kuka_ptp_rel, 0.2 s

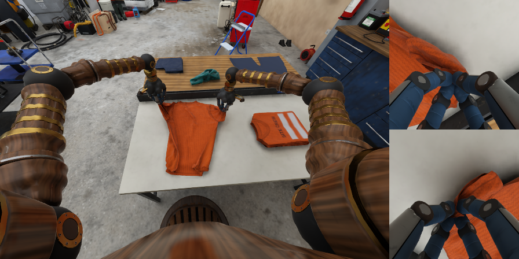R joints 41 84 -106 78 88 -73 -53, 784 -286 93, 0 0 -100, -3 100 0, 0, tips 0 -9 180, 14 2 180, -1 11 182, -12 4 180. L joints 28 92 -107 71 97 -74 -47, 829 185 162, 0 0 -100, -3 100 0, 0, tips 0 9 179, 12 -4 179, -1 -11 182, -13 -4 180. Torso joints 399. Base. Head -5 55. Camera 112 -7 812, 57 -5 -82, -9 -100 0

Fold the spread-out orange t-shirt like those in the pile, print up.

R: PTP_REL {A1 -0.01, A2 0.06, A3 0.05, A4 0.00, A5 0.06, A6 -0.06, A7 -0.01}
R: GRIP(0.0)
L: PTP_REL {A1 2.17, A2 -0.43, A3 0.05, A4 -0.54, A5 -0.26, A6 0.05, A7 -2.62}
SET_torso({t1 -1.0})
